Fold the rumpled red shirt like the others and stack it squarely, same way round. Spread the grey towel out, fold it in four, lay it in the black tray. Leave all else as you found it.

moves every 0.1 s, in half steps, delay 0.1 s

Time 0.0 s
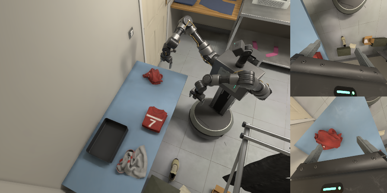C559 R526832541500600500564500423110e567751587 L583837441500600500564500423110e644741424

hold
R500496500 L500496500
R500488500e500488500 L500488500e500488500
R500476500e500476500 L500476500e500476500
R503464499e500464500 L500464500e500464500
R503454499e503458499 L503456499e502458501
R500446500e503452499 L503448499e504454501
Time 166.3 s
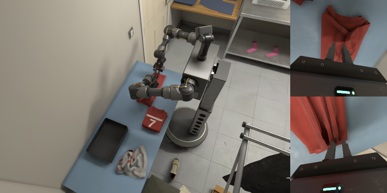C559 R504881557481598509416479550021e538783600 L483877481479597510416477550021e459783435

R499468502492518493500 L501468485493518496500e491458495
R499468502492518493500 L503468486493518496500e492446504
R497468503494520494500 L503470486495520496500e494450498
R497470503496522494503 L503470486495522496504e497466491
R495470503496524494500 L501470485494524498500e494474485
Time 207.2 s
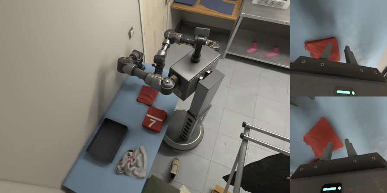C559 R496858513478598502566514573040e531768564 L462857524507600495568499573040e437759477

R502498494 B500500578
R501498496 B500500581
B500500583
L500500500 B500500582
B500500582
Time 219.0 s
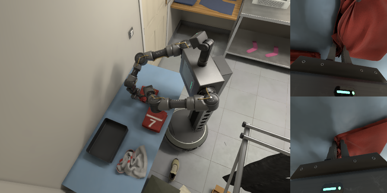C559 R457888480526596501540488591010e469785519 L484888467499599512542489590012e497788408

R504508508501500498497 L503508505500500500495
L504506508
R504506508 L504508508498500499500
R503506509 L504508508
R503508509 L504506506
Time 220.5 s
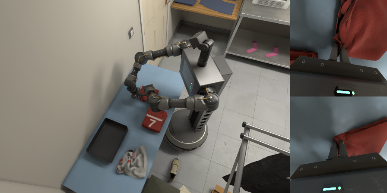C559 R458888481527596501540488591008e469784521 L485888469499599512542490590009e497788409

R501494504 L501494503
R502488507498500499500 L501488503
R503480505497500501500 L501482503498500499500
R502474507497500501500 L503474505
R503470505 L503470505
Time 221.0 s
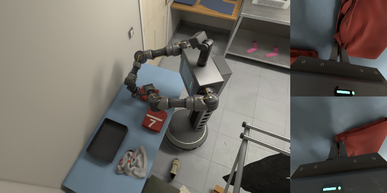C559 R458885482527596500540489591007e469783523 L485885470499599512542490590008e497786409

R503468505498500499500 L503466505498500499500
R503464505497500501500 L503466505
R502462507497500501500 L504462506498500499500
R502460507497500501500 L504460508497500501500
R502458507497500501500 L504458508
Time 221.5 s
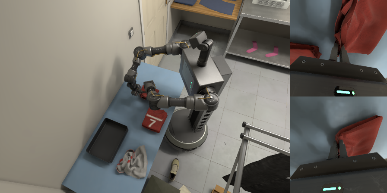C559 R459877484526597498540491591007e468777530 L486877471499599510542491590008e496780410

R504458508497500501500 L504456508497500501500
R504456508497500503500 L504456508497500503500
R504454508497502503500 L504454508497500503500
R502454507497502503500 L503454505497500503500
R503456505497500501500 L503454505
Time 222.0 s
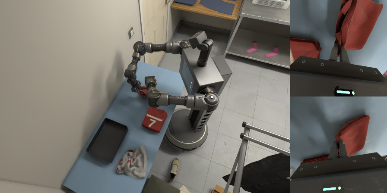C559 R459866486523597496541494591007e468770537 L487866473497600508542494591008e495773412

R500456500497500501500 L501456503497500501500
R501456498497500501500 L501456498496500501500
R499458496e500468506 L499458496
R498458493497500501500 L499460496497500501500
R498460493 L499462491
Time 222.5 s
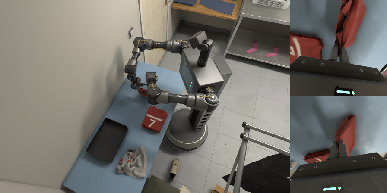C559 R459855486522597493541497591007e468763541 L487854473496600505542497591008e494764413

R499462491 L499462491497500501500e499454496
R497466489498500499500 L497466489e502448501
R497468489e501472496 L497470489e501456498
R497472491497500501500e501470496 L497472489498498499500e502470494
R499476491e502470494 L499476489
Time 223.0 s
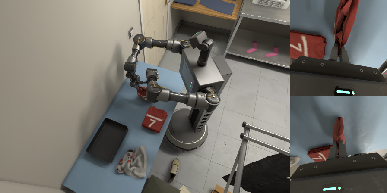C559 R459845484522597492541499591007e468756541 L486845471494600504542499591008e495754412

R499480491 L499478491
R498484493 L500484494
R497490495 L499492496
hold
hold
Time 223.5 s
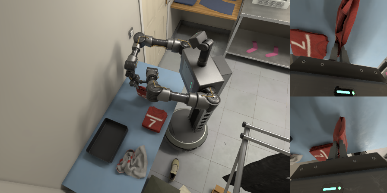C559 R458841482521597491541499591007e469751540 L486841469495600503541499591008e495750410

L500500500499500502500
hold
hold
hold
hold
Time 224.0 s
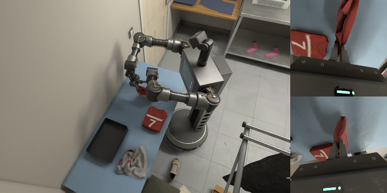C559 R458841482521597491541499591007e469751540 L486841469494600503541500591008e495750410

hold
hold
hold
hold
hold
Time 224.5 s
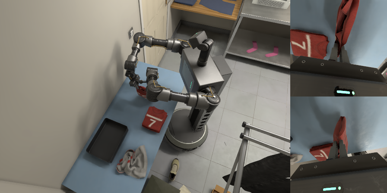C559 R458841482521597491541499591007e469751540 L486841469494600503541500591008e495750410

hold
hold
hold
hold
hold
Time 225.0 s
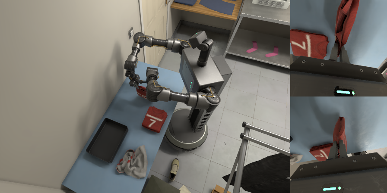C559 R458841482521597491541499591007e469751540 L486841469494600503541500591008e495750410

hold
R502496494 L502494494498500499500
R504490489497502501500 L504490489e502478494
R504484480 L504486480e503468491
R505482478497500501500 L506484477497500501500e504468489
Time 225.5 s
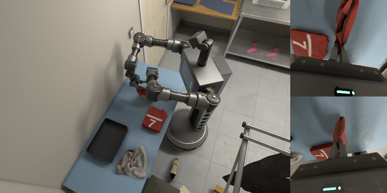C559 R458840481521597491541500591007e469751540 L486840468494600502541500591008e495749410

R506482475497500501500 L506480475e503474484
R508480471 L508478471497500501500
R509478467497500501500 L509476467497500501500
R509476465496500501500 L509476465497500503500
R508476463 L508478463495500503500
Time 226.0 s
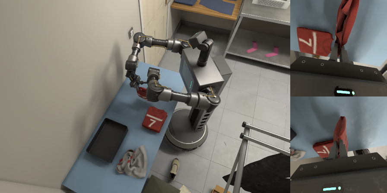C559 R460835474520597489542502591007e468749537 L488835461493600501541502591008e496742405

R509476459495502503500 L509478461e506466475
R511480455 L510480457496500501500e510456476
R511484455495502503500 L511482453e511460472
R512488451495500503500 L514490450495500503500
R513492449495500503500 L513494449
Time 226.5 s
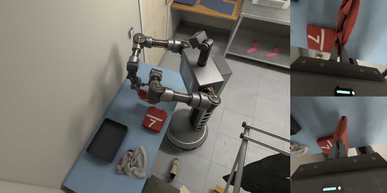C559 R462830464518597485542506590007e468747531 L490830451491600498541506591008e497733398

R513496447495500503500 L513496447495500503500
R514498446495502503500 L514496446496500501500
R514498444495502503500 L516496444494500500500
R517496442493500502500 L517496442493500502500
R517496442493500502500 L517498442
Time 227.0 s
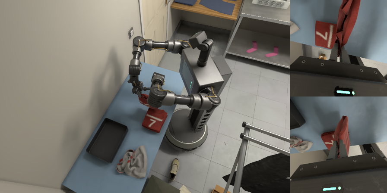C559 R466829451516597481543511590007e468748522 L494829438489599494541510590008e498731389

R517498442495500503500e502496461 L515498442495500503500
R515498442495502503500 L515498442
R513498443495502503500 L513498443495500503500
R512498445492500504500 L513498443495500503500
R509498446 L510500444493500502500e510490470
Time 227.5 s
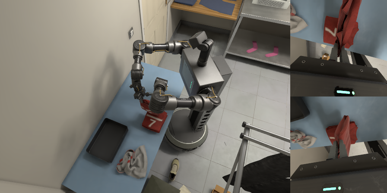C559 R470828436514596476543515589007e468748512 L497828423487599490541514590008e501729378

R507498447495500503500 L507500447e513488468
R504500449495502503500 L506500449496498501500e515480473
R504502451492502504500 L504500451495498503500e517474480
R501500452 L501500452495500503500e515480480
R498500455493500502500 L497500457495500503500
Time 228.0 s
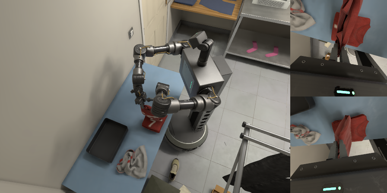C559 R471828423512595472543521588007e470749502 L499828409486598486540519590008e504725370

R497500459495500503500 L497500457496500501500
R496502461495502503500 L497502459496500501500
R495500463495502503500 L495502463496500501500
R496502467495500503500 L496502469
R497500472495500503500 L496502473497500501500
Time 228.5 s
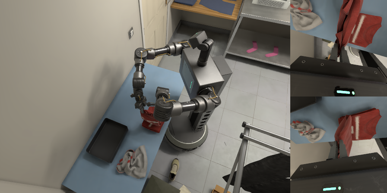C559 R470829412510594468543525587007e472751494 L498829399484597483540522589008e507725363

R497502478 L497500478497500501500
R496500482 L498500480497500501500
R497500489
hold
L500500500
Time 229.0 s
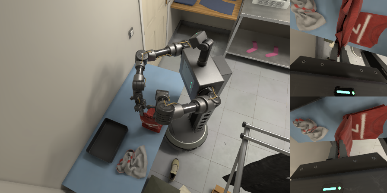C559 R469829406509594466543527586007e473752490 L497829393484597481540524588008e508725358

hold
hold
hold
hold
hold
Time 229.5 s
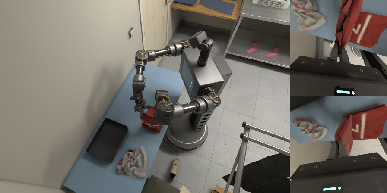C559 R469829406509594466543527586007e473752490 L497829393484597481540524588008e508725358

hold
hold
hold
hold
R497500495497500501500 L499500496
R497500491 L497500491497498501500
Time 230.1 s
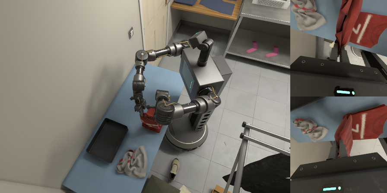C559 R469829406509594466543528586007e473752490 L497829393484597481540524588008e508725358

R494502487497500501500 L494502485
R492502485497502503500 L493502483497500501500
R493502483495502503500 L493502483497500501500
R495502484495500503500 L494502485
R494504487495500503500 L494504487497498501500
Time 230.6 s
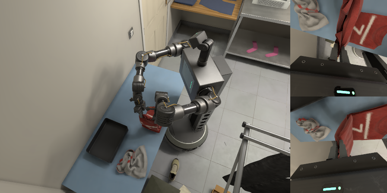C559 R468830403507593463543531585007e473753488 L496830390483596479539526588008e509726356

R495506490495500503500 L496506488
R496508492495500503500 L498508493497500501500
R499508497495502503500 L499508497497500501500
R503510505 L503510505497500501500
R505512510496500501500 L505512510497500501500
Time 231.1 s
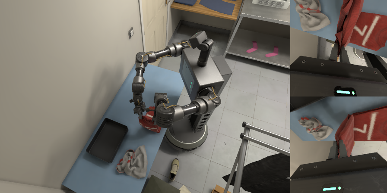C559 R467831401505591459543535583007e473755488 L495831388482596478539528588008e509728356

R508514515496500501500 L508514515497500501500
R508516520 L508516520497500501500
R511516523497500501500 L509516524
R512514527497500501500 L512514527
R515512532497500501500 L516514535
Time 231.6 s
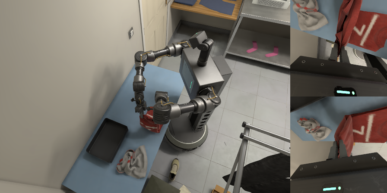C559 R469835405505590457543537583007e471758494 L497835392482595476538529588008e505731362

R518514540497500501500 L520514540497500501500e477506562
R521516545497500501500 L521514545e477506568
R522516549497500501500 L522514547e479510569
R520518547497500501500 L520518547
R521522545497500501500 L521522545498500499500
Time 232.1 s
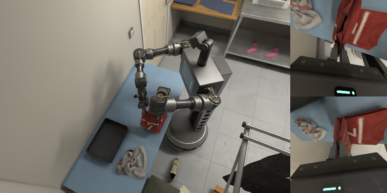C559 R474839416503589455542539582007e468762505 L502839403481595475538531587008e499733376

R520526542 L520526542
R520528542498500499500 L520528542e490518575
R518530540496500501500e497520541 L518530540499500502500e491518571
R518530540 L517530539
R517530537 L518532535497500501500
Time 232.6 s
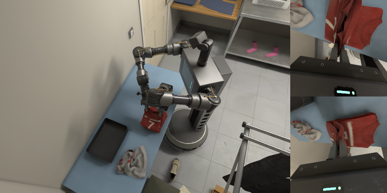C559 R479846426503588453542542581007e467767516 L506846413480595474538532587008e496738393

R515532532497500501500 L517532531
R514534528 L513534530
R512536527 L511534529
R513534525497502501500 L512534527
R511532523 L512532521
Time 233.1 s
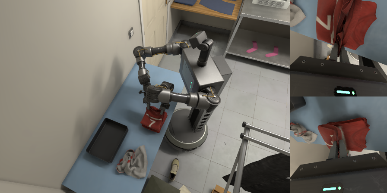C559 R482855434502588452542543580007e467774524 L510855421480594473538533587008e494748406

R511530518497500501500 L509530518497500501500
R508526515 L508526515
R506526513497500501500 L506524513
R503522509 L505522510
R504520508 L504520508
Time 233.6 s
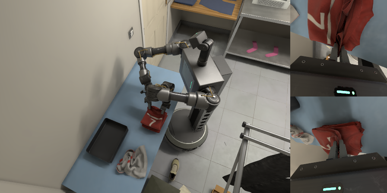C559 R484862438501587450542545579007e469781530 L512862426480594472538534586008e495756413

R504518508498500499500 L504518508
R504518508 L504516506
R503516505497500501500 L503514505497500501500
R501512503 L503514505
R501510503 L503512503
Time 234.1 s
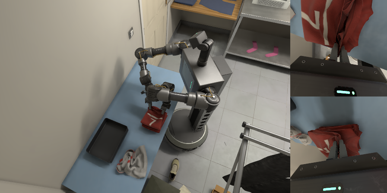C559 R485866440501586449541546578007e470785532 L513866427479594471538535586008e495760416

R501508503 L502510501
R502506501 L500506500
R500504500 L500504500
hold
hold
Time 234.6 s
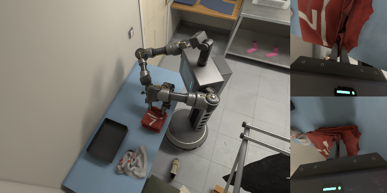C559 R485868440500586449541547578007e470787533 L513868427479593471538535586008e495763417

hold
hold
hold
L501502498
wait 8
R501502503505500497500 L500502500505500497500
R501504503512500496500 L501502503508500496500
R499502502515500494500 L502502501508500496500
R500500500510500495506 L502502501505500497505
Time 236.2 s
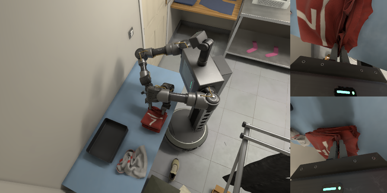C559 R485868441502588452542543580007e470786531 L513868428481594474538532587008e495763414

R500498500508500496500 L502502501505500497500
R501498503507498498512 L501500503505500497511
R499498502507498498500 L499498502505500497500
R502498501507500498507e496484482 L500498500505500497507
R502498501508500496500 L501500498505500497500
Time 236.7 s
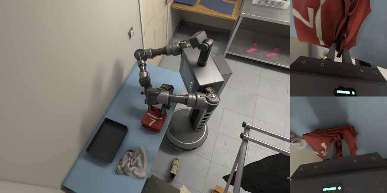C559 R485868441505591459543536583019e469783526 L513868428483596478539527588019e494763410

R502498501508498496500 L502500501505500497500e495504477
R501500504509498497500 L501500503507500498500e495514465
R503502505510498495500 L503500505509500497500e497516459
R504502508513500494500 L504502508510502495500
R505502510513500494500 L505502510510500495500
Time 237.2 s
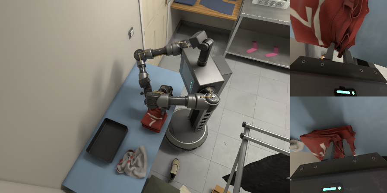C559 R486868442508593465543528586026e468779521 L514868429485597484539521589026e493764403

R505502510513498494500 L506504513512500496500
R506502513513498494500 L506502515512500496500
R508502515514498496500 L506502515510500495500
R508502515514498496500 L508502515510500495500
R506502515513498494500 L508502515512500496500
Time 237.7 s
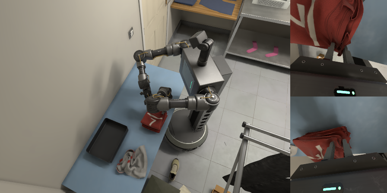C559 R487869445514596476543516589026e468777516 L515869432489599493540511591026e493766396

R506500515513498494500 L508502515512502496500
R508502515510498495500 L508502515510502495500
R508502513508500496500 L508502515510500495500
R508502515508500496500 L508500515509500497500
R508500515508498496500 L508500515509500497500
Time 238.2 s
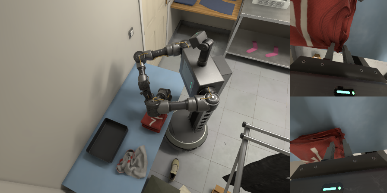C559 R489869448518597485543506590026e468776513 L517870435493600502541501591026e493768390

R508500515508498496500 L508500515508500494500
R508500515508500496500 L506500515508500494500
R508500515507500498500 L506500515509500497500
R508500515507498498500 L508500515509500497500
R508500515508498496500 L508500515509500497500
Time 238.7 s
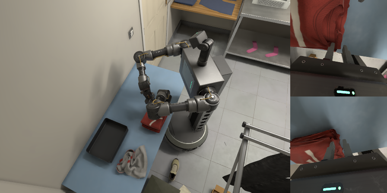C559 R490869452521597492542499591026e468775512 L518870439497599510541493591026e494771386

R506498513508500496503 L508498515509500497500
R504492512 L506492513
R505484510 L504484512503500499504
R505474510 L505472510
R505468510500498500503 L504466508501500498506
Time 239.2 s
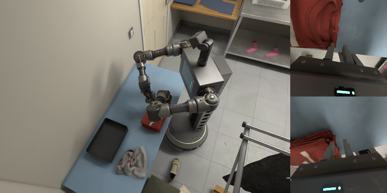C559 R492868455523597496541494591029e468774512 L520868443499599516541486590026e494771384

R503466511499496502500 L503464503499496497500
R500466513498492506500 L503466497497494497500
R497466514498490506500 L505466491495492496500
R496466518496490505504 L506466487495490496504
R493464521496492507500 L508466484495490496500
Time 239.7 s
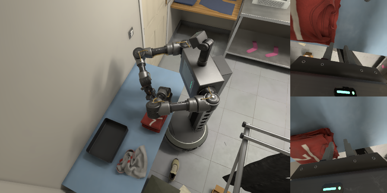C559 R492860458520598496537496593032e467767516 L521859443501599514537487592032e493763386

R492464523496492507500 L507464479495490496500
R490462524498490506500e498458525 L508462475495490496500
R490462524498490506504 L510462470495490496504
R489460526497490508500 L509460465495492496500
R489460528498492506500 L508462463495492496500
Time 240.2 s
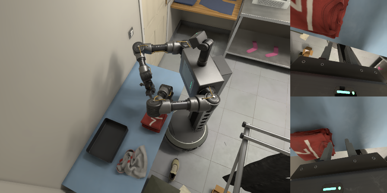C559 R490850464515599495530501595040e466759523 L523850437502599510529490595040e494753383

R491474520499494504500 L506476477
L503490491
hold
hold
hold
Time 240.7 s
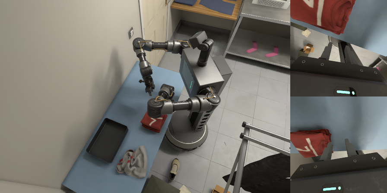C559 R488845468512599494526503597040e467754527 L524845432504600508525491596040e495748379

B501500504
B503500514
B507500529
R499500496 B511500544
B513501556
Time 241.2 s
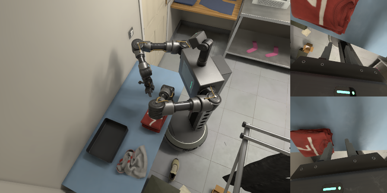C559 R487845464512599494521503598040e463754522 L524845430503600508521492597040e498748375

R498500493 L499502496500498500500 B515501565
L503500497 B517501569
B517501570
B516501567
B515501562
